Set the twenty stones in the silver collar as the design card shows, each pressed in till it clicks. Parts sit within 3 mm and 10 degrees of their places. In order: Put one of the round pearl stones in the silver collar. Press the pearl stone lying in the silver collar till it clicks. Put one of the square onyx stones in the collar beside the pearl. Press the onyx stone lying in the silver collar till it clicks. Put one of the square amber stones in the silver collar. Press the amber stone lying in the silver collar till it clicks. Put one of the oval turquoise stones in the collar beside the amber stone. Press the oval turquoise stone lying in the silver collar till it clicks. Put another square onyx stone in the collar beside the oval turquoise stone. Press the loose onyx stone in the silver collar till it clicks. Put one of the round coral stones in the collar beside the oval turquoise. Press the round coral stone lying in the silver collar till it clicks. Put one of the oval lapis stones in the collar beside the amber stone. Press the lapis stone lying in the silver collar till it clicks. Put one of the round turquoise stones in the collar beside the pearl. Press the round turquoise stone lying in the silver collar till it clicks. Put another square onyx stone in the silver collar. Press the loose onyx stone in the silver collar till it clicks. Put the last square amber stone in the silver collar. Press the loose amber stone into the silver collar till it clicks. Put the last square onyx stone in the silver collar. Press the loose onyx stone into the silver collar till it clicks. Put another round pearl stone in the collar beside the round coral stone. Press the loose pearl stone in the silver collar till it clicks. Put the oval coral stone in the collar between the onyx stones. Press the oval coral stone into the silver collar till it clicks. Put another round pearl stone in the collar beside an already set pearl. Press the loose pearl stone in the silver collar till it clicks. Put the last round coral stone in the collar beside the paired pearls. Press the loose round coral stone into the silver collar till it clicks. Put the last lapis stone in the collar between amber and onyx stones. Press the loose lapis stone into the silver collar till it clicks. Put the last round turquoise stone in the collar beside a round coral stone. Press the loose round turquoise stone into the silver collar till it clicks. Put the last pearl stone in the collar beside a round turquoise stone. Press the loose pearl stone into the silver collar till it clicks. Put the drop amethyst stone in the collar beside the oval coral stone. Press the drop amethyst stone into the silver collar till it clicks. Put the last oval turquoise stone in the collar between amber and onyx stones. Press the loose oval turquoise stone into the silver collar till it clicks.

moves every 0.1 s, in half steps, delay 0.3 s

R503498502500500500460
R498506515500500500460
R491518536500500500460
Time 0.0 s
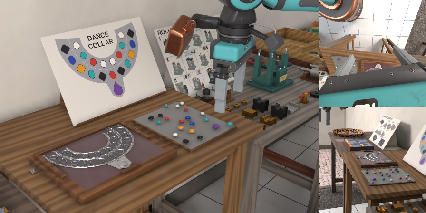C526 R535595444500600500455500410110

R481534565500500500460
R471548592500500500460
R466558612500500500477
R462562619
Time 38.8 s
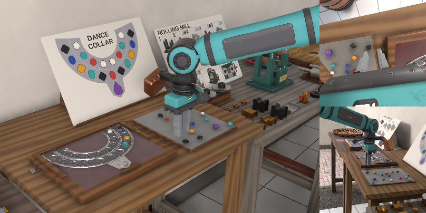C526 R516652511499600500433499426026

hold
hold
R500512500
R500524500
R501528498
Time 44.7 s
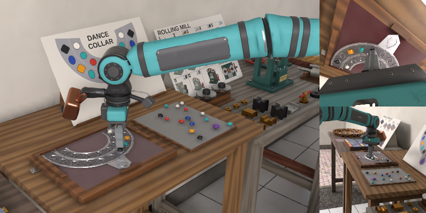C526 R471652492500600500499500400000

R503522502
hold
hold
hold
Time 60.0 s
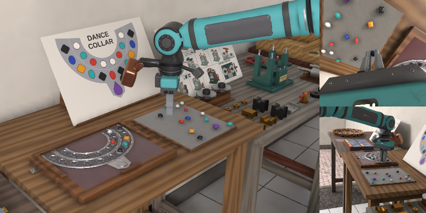C526 R506646532500600500488500401011

R412522461499552502500
R433526471499540502500
R460530482499526502500
R478532490
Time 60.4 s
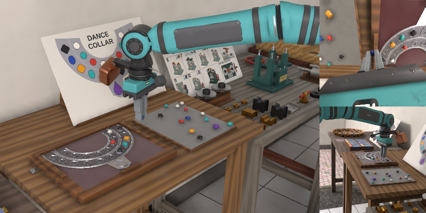C526 R482646521501600500443501418011

R493528496
R500524500
R502518501
R502512501
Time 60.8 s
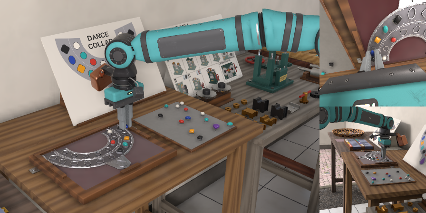C526 R473651517500600500429500430011

R502506501
hold
hold
hold
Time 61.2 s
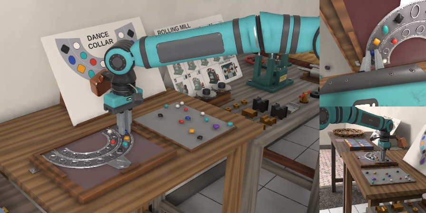C526 R473655517500600500429500430011

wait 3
R503496502
hold
hold
R502498501500500500510
R502498501500500500506
hold
hold
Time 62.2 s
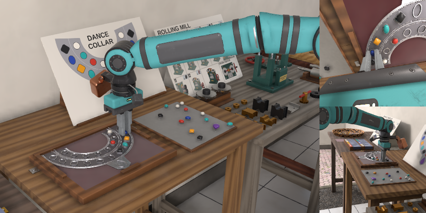C526 R473656517500600500429500430011

R503488499
R503474499
R503470499
R503476502
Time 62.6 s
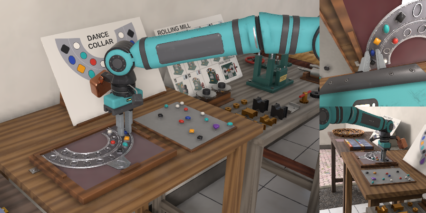C526 R473656517500600500429500430017

hold
hold
hold
R502498501502500501483
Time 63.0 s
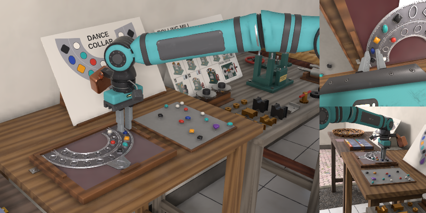C526 R473652517500600500429500430017

hold
hold
R503496499500500500500
R503502499
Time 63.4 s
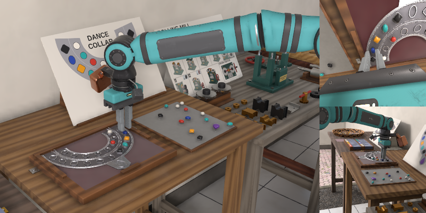C526 R473652517500600500429500430005

R503512499
R502522501
R502524501
R502520501
R502520501
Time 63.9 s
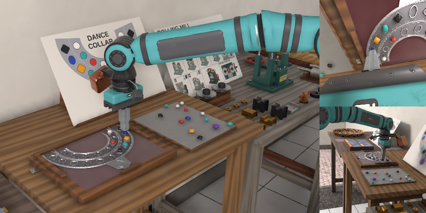C526 R473653517500600500429500430000

hold
hold
R502496501
R504476505499500497525
R515460522500500500500
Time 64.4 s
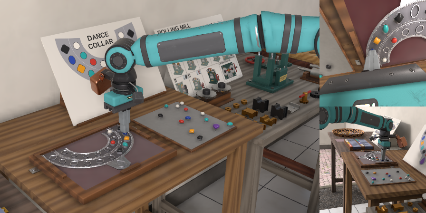C526 R473654517499600500429500430000

R531450547
R552454583
R566466611
R575478630
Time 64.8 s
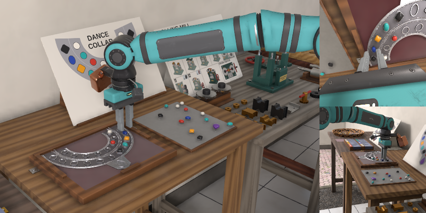C526 R473651519500600500429500430025

R580488635
R581500636
R581508636
R577520631
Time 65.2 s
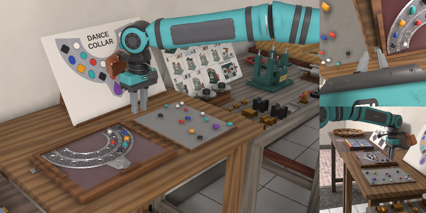C526 R484646537500600500429499430025

R571530621
R557538597
R542540568
R525528537
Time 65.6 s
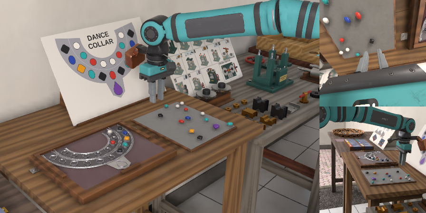C526 R497648560499600499429499430025

R512514516
hold
hold
hold
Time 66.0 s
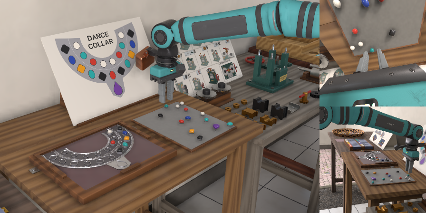C526 R504654572500600500429499430025

hold
hold
hold
R499498497
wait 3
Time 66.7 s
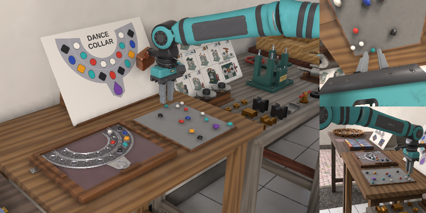C526 R504654572500600500429500430025

R501512498
R501524498
R501528498
R503520499
R503510499
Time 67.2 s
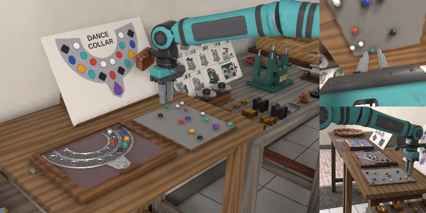C526 R504655572500600500429500430025

hold
hold
R501498498500500500475
hold
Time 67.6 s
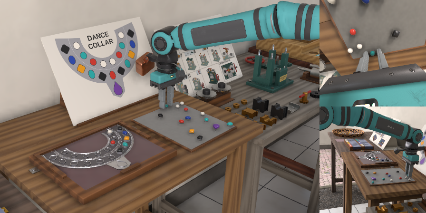C526 R504659572500600500429500430025

hold
hold
R501494498
R501478498
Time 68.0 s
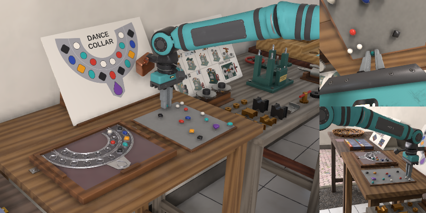C526 R504659572500600500429500430012

R501462498
R503464499
hold
hold
R500496500
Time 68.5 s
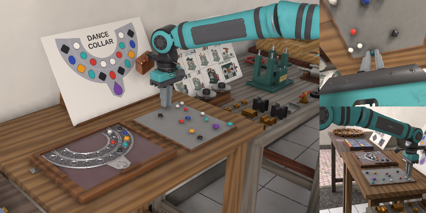C526 R504658572500600500429500430012

hold
hold
R490480481
R477464459
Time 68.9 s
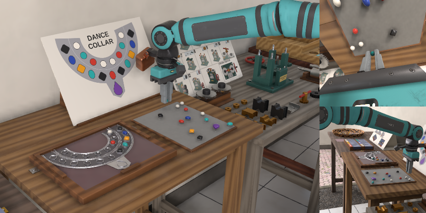C526 R504654572500600500429500430012

R455454426
R439454401
R427462382
R423472376
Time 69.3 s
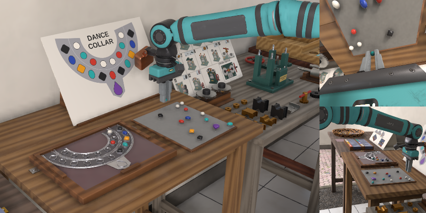C526 R502652569500600500429500430012

R423482373
R421490372
R421496372
R423502373
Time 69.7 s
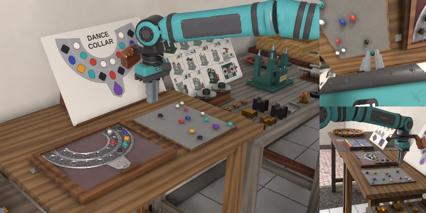C526 R491646551500600501429500430012

R427510382
R434516393
R447520415
R461526434
